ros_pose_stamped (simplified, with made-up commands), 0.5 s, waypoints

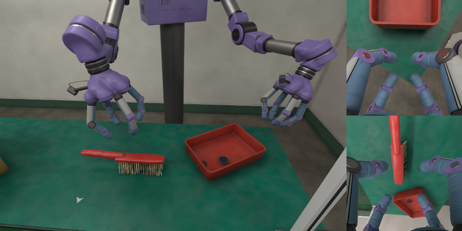R 675 -403 928, 16 19 -97, -37 92 12, 90, tips 0 -55 178, 55 0 178, 0 55 179, -55 0 178. L 737 160 848, 4 -45 -89, -63 -71 33, 48, tips 0 34 179, 34 0 179, 0 -34 179, -34 0 179. Camera 1192 -414 1301, -78 27 -57, 33 94 -2
right_pose: {position: {x: 0.6748, y: -0.4032, z: 0.9277}, orientation: {x: -0.183, y: 0.975, z: 0.077, w: 0.096}}
right_gripper: {position: 0.0898}
right_thumb: {thumb_x: 0.0000, thumb_y: -0.0548, thumb_z: 0.1783}
right_index: {index_x: 0.0546, index_y: 0.0001, index_z: 0.1783}
right_middle: {middle_x: 0.0001, middle_y: 0.0546, middle_z: 0.1792}
right_ring: {ring_x: -0.0547, ring_y: 0.0004, ring_z: 0.1784}
left_pose: {position: {x: 0.7372, y: 0.1605, z: 0.8483}, orientation: {x: 0.919, y: -0.319, z: 0.094, w: 0.210}}
left_gripper: {position: 0.0476}
left_thumb: {thumb_x: 0.0000, thumb_y: 0.0337, thumb_z: 0.1791}
left_index: {index_x: 0.0336, index_y: 0.0004, index_z: 0.1788}
left_middle: {middle_x: -0.0002, middle_y: -0.0335, middle_z: 0.1787}
left_ring: {ring_x: -0.0335, ring_y: -0.0004, ring_z: 0.1790}

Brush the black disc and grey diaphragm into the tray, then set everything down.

finished: true
